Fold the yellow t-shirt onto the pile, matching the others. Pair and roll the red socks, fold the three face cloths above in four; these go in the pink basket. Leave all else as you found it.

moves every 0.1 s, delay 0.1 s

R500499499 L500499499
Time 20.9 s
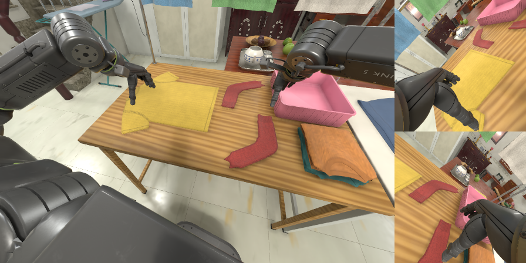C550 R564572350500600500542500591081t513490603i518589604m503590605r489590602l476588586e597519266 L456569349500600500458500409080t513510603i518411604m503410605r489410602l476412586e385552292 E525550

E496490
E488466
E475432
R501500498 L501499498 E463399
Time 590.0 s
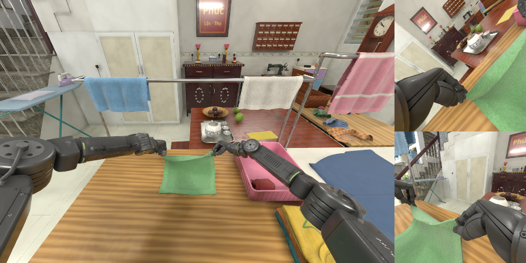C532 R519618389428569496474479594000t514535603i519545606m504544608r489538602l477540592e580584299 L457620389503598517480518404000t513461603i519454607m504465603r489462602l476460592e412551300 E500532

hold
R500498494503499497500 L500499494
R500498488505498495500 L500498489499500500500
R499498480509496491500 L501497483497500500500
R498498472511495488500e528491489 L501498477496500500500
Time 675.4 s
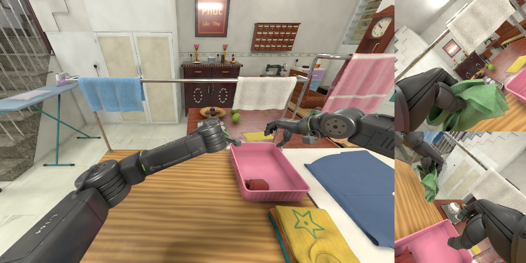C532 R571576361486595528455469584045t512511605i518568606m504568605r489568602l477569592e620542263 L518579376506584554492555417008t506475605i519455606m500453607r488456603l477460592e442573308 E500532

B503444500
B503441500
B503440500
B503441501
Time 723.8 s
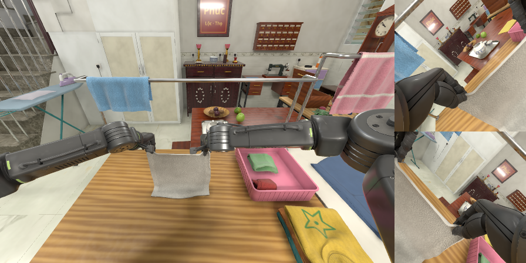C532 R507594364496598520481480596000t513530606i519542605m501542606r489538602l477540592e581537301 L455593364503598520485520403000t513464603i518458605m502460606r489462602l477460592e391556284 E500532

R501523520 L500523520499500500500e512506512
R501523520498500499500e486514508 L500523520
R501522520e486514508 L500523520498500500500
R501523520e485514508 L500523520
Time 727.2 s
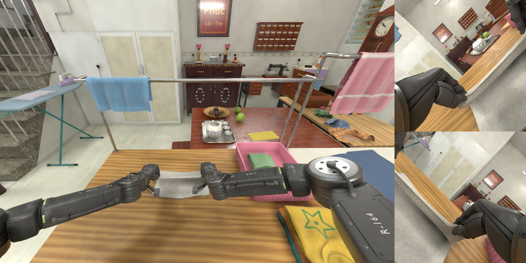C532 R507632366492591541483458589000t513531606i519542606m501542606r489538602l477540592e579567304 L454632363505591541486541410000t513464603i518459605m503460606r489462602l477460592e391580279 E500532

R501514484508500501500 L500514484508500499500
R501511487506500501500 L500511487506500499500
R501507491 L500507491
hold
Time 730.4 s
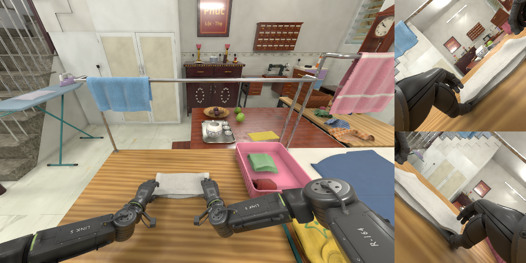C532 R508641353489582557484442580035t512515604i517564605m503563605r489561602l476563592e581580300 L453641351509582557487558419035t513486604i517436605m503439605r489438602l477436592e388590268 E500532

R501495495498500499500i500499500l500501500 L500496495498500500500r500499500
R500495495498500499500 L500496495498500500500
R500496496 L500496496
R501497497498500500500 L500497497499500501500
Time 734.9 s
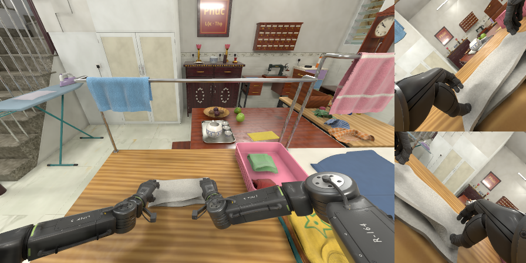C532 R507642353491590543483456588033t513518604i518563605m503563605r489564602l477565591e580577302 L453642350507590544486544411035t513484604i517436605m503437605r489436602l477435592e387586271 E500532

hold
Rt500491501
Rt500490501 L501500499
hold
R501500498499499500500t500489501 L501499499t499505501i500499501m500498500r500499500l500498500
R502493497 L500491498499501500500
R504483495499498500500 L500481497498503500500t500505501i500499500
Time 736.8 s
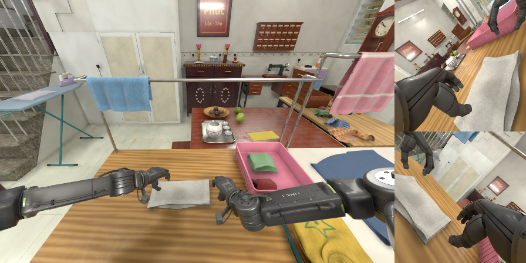C532 R520626340487591538471459587036t513515605i518563605m503563605r489564602l477565591e601563292 L465627351515596522443527422038t513486605i517435605m503435605r489436602l477433592e388566281 E500532

R520497485500495500500 L524497505495520506500e532460532
R520497485500495500500 L524498506496520506500e534464530
R519497485500495500500 L524498506496519507500e532481526
R519497485500495500500 L526499506496519507500
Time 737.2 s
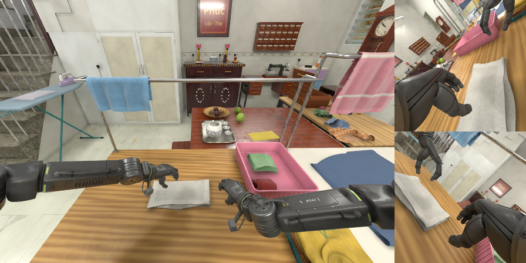C532 R527625336485591538466459585036t513515605i518563605m503563605r489564602l477565591e608561286 L472627353514598513426519435038t513486605i517435605m503435605r489436602l477433592e397555290 E500532

R518498486500495500500 L527500504496520507500
R517498487500495500500e519503474 L529501502495521506500
R515498489500495500500e516504476 L530501501495521506500
R513498490500496500500e515505477 L531502501495520506500
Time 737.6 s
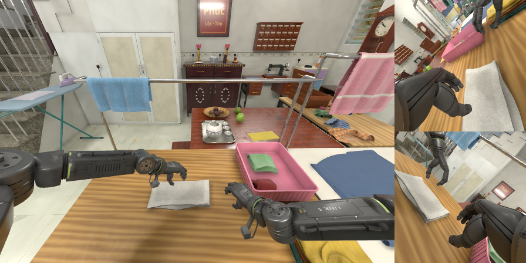C532 R532625332483591537462459583036t513515605i518563605m503563605r489564602l477565591e614561278 L480627355508599506413510451038t513486605i517435605m503435605r489436602l477433592e405556297 E500532

R512499492500496500500 L533503500496520507500
R510499493 L534505500497520508500
R509499495500498500500 L536509499498519509500
R507500496 L537511499498519509500
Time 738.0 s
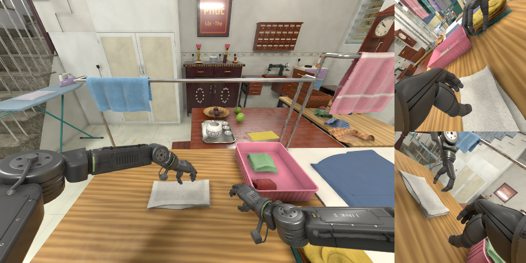C532 R536624329481591536458459581036t513515605i518563605m503563605r489564602l477565591e619562271 L489628355501600500404501471038t513486605i517435605m503435605r489436602l477433592e415560302 E500532

R505500497500499500500 L533512499498516509500
R503500498500499500500 L527509499499513507500
R502499498 L517506499
L509503499500504502500
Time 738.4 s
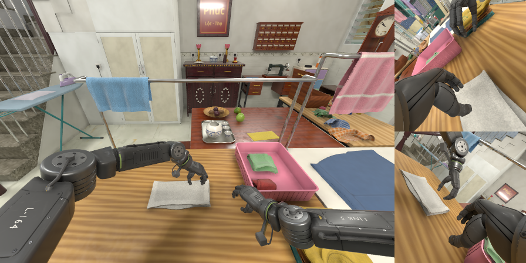C532 R538624328481591536457459581036t513515605i518563605m503563605r489564602l477565591e620562268 L499632355491600498401491489038t513486605i517435605m503435605r489436602l477433592e429564307 E500532

hold
hold
hold
hold
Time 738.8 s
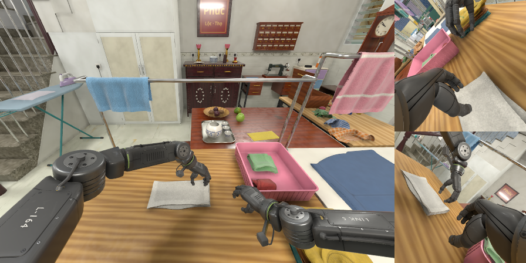C532 R538624328480591536457459581036t513515605i518563605m503563605r489564602l477565591e620561268 L502633355490599499401490493038t513486605i517435605m503435605r489435602l477433592e432565307 E500532

hold
hold
R498499499 L498499499
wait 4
L501500498
L504502498500501501500
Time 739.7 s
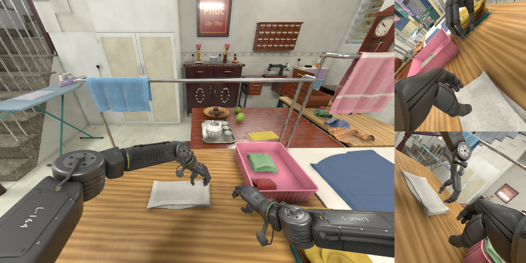C532 R538624328480591536457459581036t513515605i518563605m503563605r489564602l477565591e620561268 L502633355490599499401490492038t513486605i517435605m503435605r489436602l477433592e432565307 E500532

L509504497e512499502
L512505497500502502500e517501503
L513506496501502502500
L513507496501503503500
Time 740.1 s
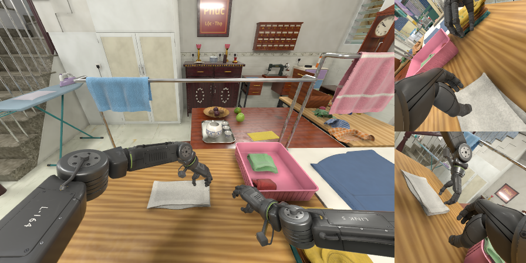C532 R538624328481591536457459581036t513515605i518563605m503563605r489564602l477565591e620561268 L504634355489599499401489493038t513486605i517435605m503435605r489436602l477433592e434565308 E500532

L511509496
L510510497500503502500
L507511497500503502500
L506511497500503502500
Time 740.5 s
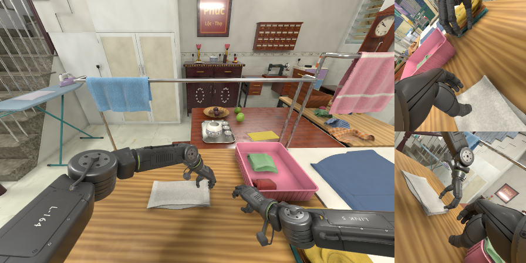C532 R538624328480591536457459581036t513515605i518563605m503563605r489564602l477565591e620561268 L508636354486599499401486496038t513486605i517435605m503435605r489436602l477433592e439566308 E500532

L504512497500502502500
L503513498500502502500
L502514498
L501514498
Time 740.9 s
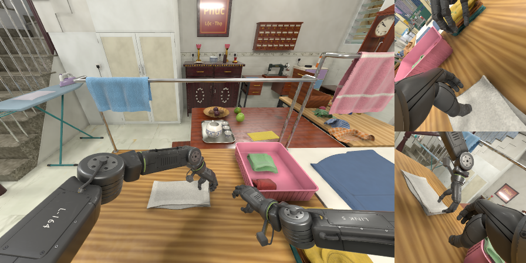C532 R538624328480591536457459581036t513515605i518563605m503563605r489564602l477565591e620561268 L510640354484599500401484499038t513486605i517435605m503435605r489435602l477433592e442568308 E500532

L500512499
L499509499
L499506499
hold
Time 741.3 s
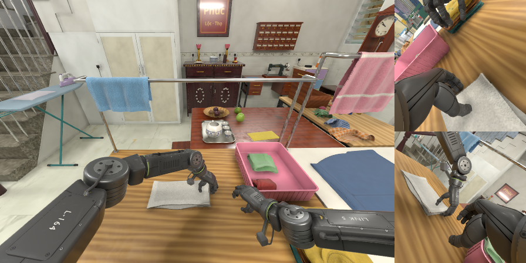C532 R538624328480591536457459581036t513515605i518563605m503563605r489564602l477565591e620561268 L510644354483599500401483500038t513486605i517435605m503435605r489435602l477433592e444571308 E500532

hold
hold
Lt500497500i500502500m500503500r500503500l500503500
L498500499t500495500i500504500m500505500r500505500l500505500
L496500499t500494500m500505500l500505500
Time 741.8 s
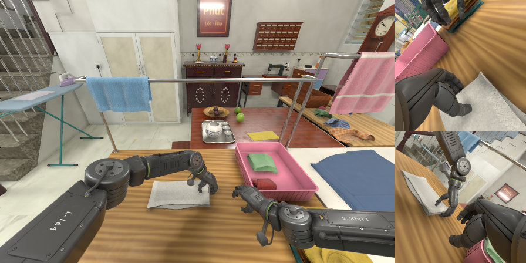C532 R538624328480591536457459581036t513515605i518563605m503563605r489564602l477565591e620561268 L510645354483599500401483500036t513485605i517436605m503437605r489437602l477435592e445572308 E500532

L495500499t500495500i500504500m500505500r500505500l500505500
L494500499t500495499i500504500m500505500r500505500l500505500
L495500499t500494499i500504500m500505500r500505500l500505500
L495500499t500495500i500504500m500505500r500505500l500505500
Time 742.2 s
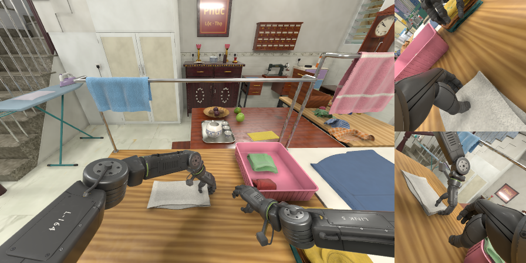C532 R538624328480591536457459581036t513515605i518563605m503563605r489564602l477565591e620561268 L509645354483599500401483500024t513479605i517441605m503443605r489443602l477441592e444572308 E500532

L495500498i500504500m500505500r500505500l500505500
L495500498t500496500i500504500m500505500r500505500l500505500
L494500499t500495500i500504500m500505500r500505500l500505500
L494500499t500495500i500504500m500506500r500505500l500505500
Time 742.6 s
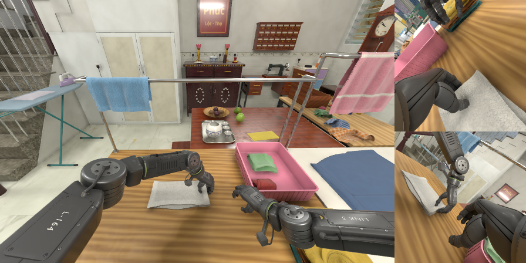C532 R538624328480591536457459581036t513515605i518563605m503563605r489564602l477565591e620561268 L507645354483599500401483500015t512475605i517446605m503449606r489449602l477447592e442572308 E500532

L494500499t500495500i500505500m500506500r500505500l500505500
L495500499t500495500i500505500m500506499r500505500l500505500
L496501499t500495500i500505500m500507499r500505500l500505500
Lt500494500i500506500m500508499r500505500l500505500
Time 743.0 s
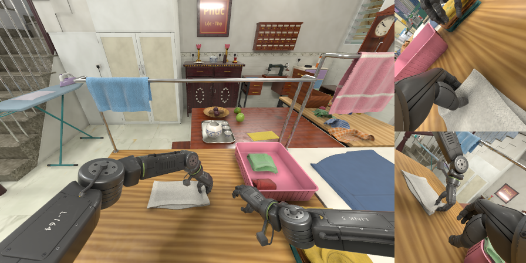C532 R538624328480591536457459581036t513515605i518563605m503563605r489564602l477565591e620561268 L506645354483599500401483500007t512471605i517450606m503453606r489455602l476453592e441572308 E500532

Lt500499499i500507499r500506500l501506500
Li500508499m501503498
Li500509499
Li500508498
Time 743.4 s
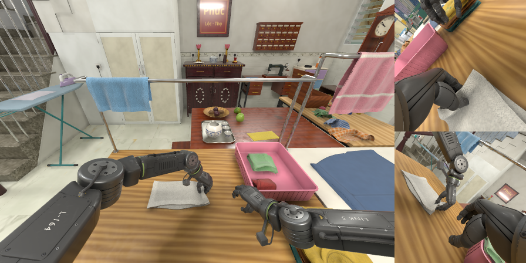C532 R538624329480591536457459581036t513515605i518563605m503563605r489564602l477565591e620561269 L506645354483599500401483500006t512473605i518454606m503455607r489461603l477459592e441572308 E500532

Lt501490498i500505498m500505498
L498501499t502478492i499511495m500509496
Lt504467485i498516492m501511495
Lt504464482i498518491m501512494
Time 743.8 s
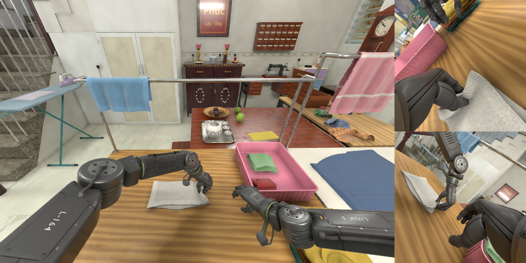C532 R538624328480591536457459581036t513515605i518563605m503563605r489564602l477565591e620561268 L506645354483599500401483500003t513473605i518458605m503457606r489462602l477460592e441572308 E500532

hold
hold
hold
L498499498
L496497498500500499500
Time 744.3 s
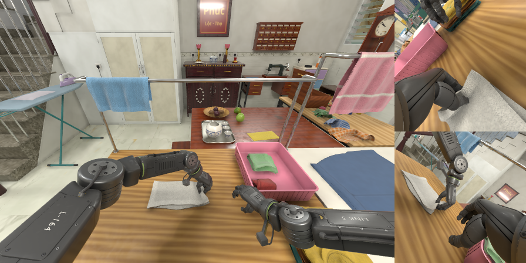C532 R538624328480591536457459581036t513515605i518563605m503563605r489564602l477565591e620561268 L506645354483599500401483500002t514471605i517457606m507457606r489461603l477460592e441572308 E500532

L493494498500500497500
L491490499500500495500
R498499499 L490488499501500495500
L489487499501500494500
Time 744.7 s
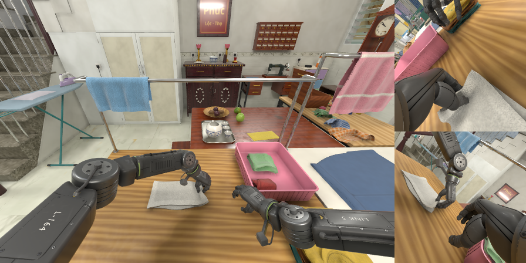C532 R538624328480591536457459581036t513515605i518563605m503563605r489564602l477565591e620561268 L504644354486599500401486500002t514471605i517457606m507457606r489461603l477460592e438571307 E500532

L489487498500500494500
L489487498500500494500
L491489498
L492491499500500496500
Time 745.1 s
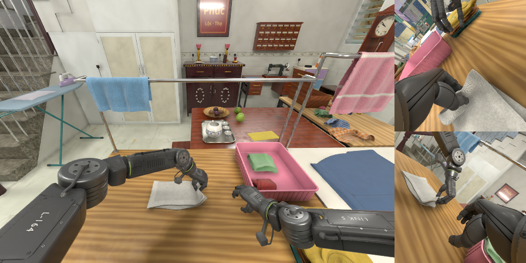C532 R538624328480591536457459581036t513515605i518563605m503563605r489564602l477565591e620561268 L501640354492600500400492500001t514471605i517456606m507457606r489461603l477460592e432571307 E500532

hold
hold
hold
hold
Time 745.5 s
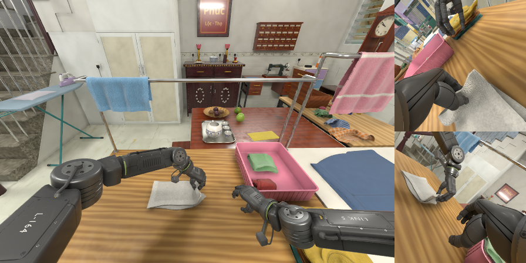C532 R538624328480591536457459581036t513515605i518563605m503563605r489564602l477565591e620561268 L500638354495600500400495500001t514471605i517456606m507457606r489461603l477460592e429570306 E500532

L496496499500500499500
L493492499500500498500
L488487499500500496500
L484483499500500494500
L481481499500501493500
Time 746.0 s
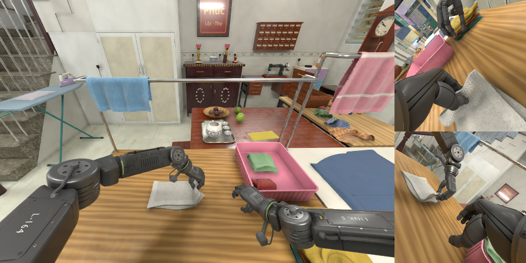C532 R538624328480591536457459581036t513515605i518563605m503563605r489564602l477565591e620561268 L498637354496600500400496500001t514471605i517456606m507457606r489461603l477460592e427570306 E500532

L479481499500501493500
L478481499500500493500e477496492
L477481499500500493500
L477481499499500493500
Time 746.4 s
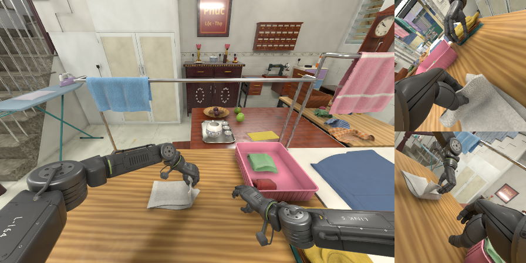C532 R538624328480591536457459581036t513515605i518563605m503563605r489564602l477565591e620561268 L493631354503600500400503500001t514471605i517456606m507457606r489461603l477460592e420569303 E500532

L477483498499500493500
L476484498500500493500
L476485498500500493500
L478487498500500494500
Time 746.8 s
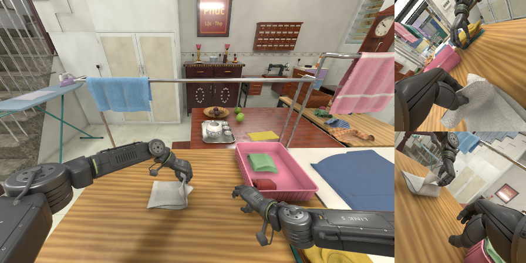C532 R538624328480591536457459581036t513515605i518563605m503563605r489564602l477565591e620561268 L486626353511599500401511500001t514470605i517456606m507457606r489461603l477460592e413569300 E500532

L483490499500500495500
L489494499t503467483
hold
L497498499
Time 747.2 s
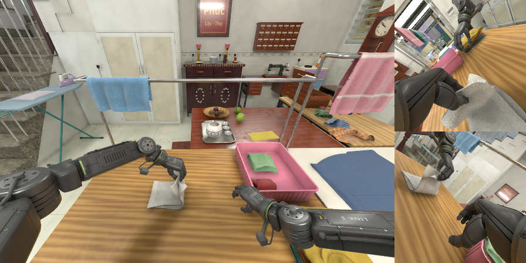C532 R538624328481591536457459581036t513515605i518563605m503563605r489564602l477565591e620561268 L481622353517599500401517500001t514470605i517456606m507457607r489461603l477460592e408569297 E500532

hold
hold
hold
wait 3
L495500498500500498500
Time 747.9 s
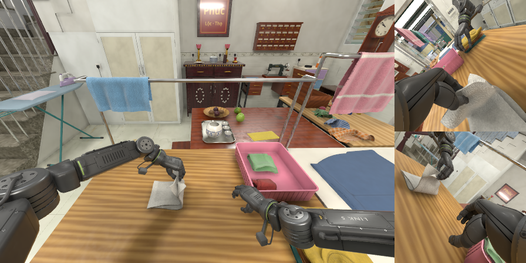C532 R538624328481591536457459581036t513515605i518563605m503563605r489564602l477565591e620561268 L480622353517599500401517500001t514470605i517456606m507457607r489461603l477460592e407569297 E500532

L490500498500500497500
L483501498500500495500
L478501498500500494500
L476506498500500494500e489508491
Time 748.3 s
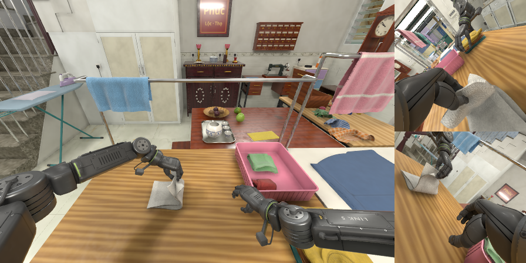C532 R538624328480591536457459581036t513515605i518563605m503563605r489564602l477565591e620561268 L477622353520598500402520500001t514470605i517456606m507457607r489461603l477460592e405570296 E500532

L476511498500500494500e490510490
L478516498500500494500e493512492
L479521498500500494500
L479522498500500493500
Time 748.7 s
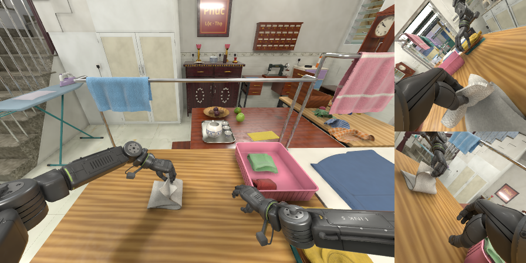C532 R538624328481591536457459581036t513515605i518563605m503563605r489564602l477565591e620561268 L470625353527596500404527500001t514470605i517456606m507456607r489461603l477460592e402573293 E500532

L479522498500500493500
L479521499500500493500
R500500499 L479520498500500493500
L482517498500500493500
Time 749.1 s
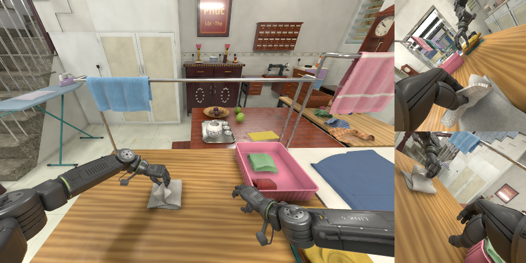C532 R538624328481591536457459581036t513515605i518563605m503563605r489564602l477565591e620561268 L464632353534594500406534500001t514470605i517456606m507456607r489461603l477460592e401578290 E500532

L485514498500500494500
hold
hold
hold
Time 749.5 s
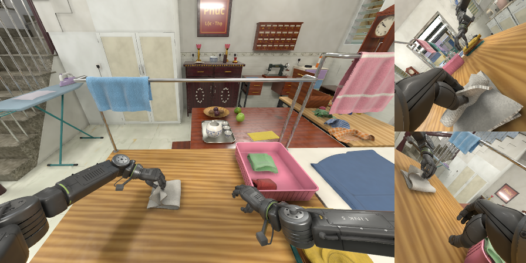C532 R538624328481591536457459581036t513515605i518563605m503563605r489564602l477565591e621561268 L460636352539592500408539500001t514470605i517456606m507456607r489461603l477460592e401583288 E500532

L500500499
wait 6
L498501499500500499500
L496502499500500498500
L494504499500500497500
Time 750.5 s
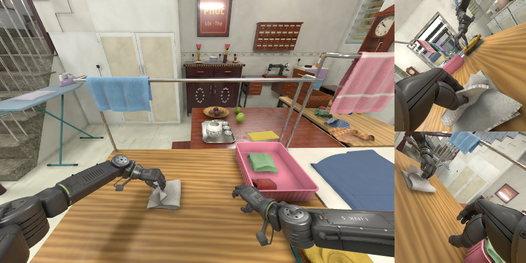C532 R538624328481591536457459581036t513515605i518563605m503563605r489564602l477565591e620561268 L460637353540592500408540500001t514470605i517456606m507456607r489461603l477460592e401583288 E500532

L492504498501500496500
L492504498501500496500
L492504499501499496500
hold
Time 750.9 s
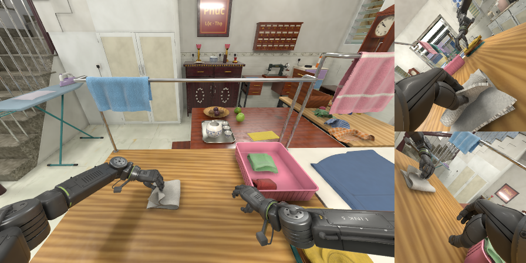C532 R538624328481591536457459581036t513515605i518563605m503563605r489564602l477565591e620561268 L458638352543590500410543500001t514470605i517456606m507456607r489461603l477460592e401585288 E500532

L497502499500500498500
hold
hold
hold
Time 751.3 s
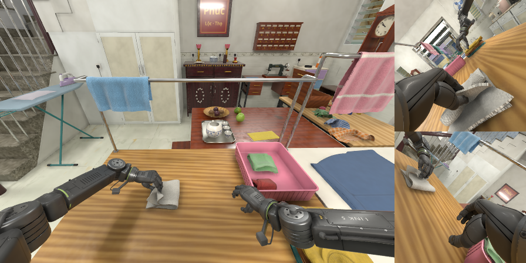C532 R538624328481591536457459581036t513515605i518563605m503563605r489564602l477565591e620561268 L457639353545589500411545500001t514470605i517456606m507456607r489461603l477460592e402586287 E500532

hold
L499498499t502472486i499516492m497510494r500498500l499498500
Lt500490496i500501499m497498498r499491501l497488502
L498497499t499512500i500484500m498483500r500479501l498478501
L498496499t499520501i500481500m498479499r499474500l499476500
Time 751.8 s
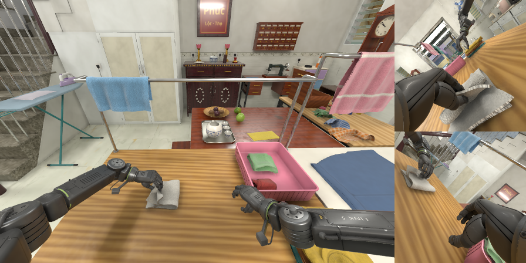C532 R538624328481591536457459581036t513515605i518563605m503563605r489564602l477565591e620561268 L456639353545589500411545500004t514470604i517453606m505453606r488456603l475453593e402586287 E500532

L498495498t499522500i500482498m498481498r501483499l501484499
L497495498t499512500i500488499m499489499l501492499
L497495498i500495499m500496499r501496499l502495499
L497496499m500499500
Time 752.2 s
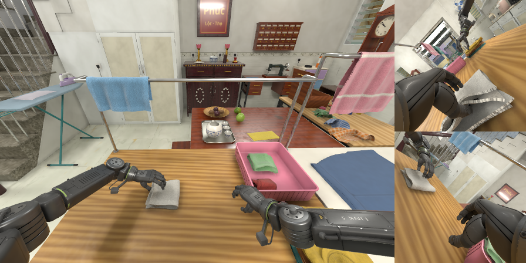C532 R538624328481591536457459581036t513515605i518563605m503563605r489564602l477565591e620561268 L456638352545589500411545500044t512490605i517433605m503432605r489435603l476433592e401585287 E500532

L497496499t500499500
L497496499
L497495499
L497495499
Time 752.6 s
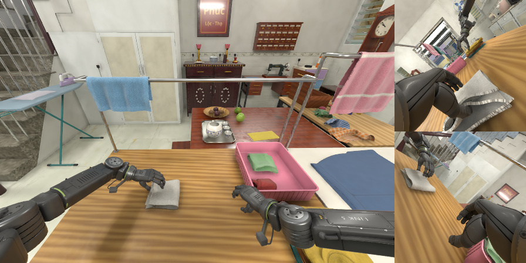C532 R538624328481591536457459581036t513515605i518563605m503563605r489564602l477565591e620561268 L455636352545589500411545500044t512489605i517432605m503432605r489433602l477430592e400585287 E500532

hold
L498497498
hold
hold
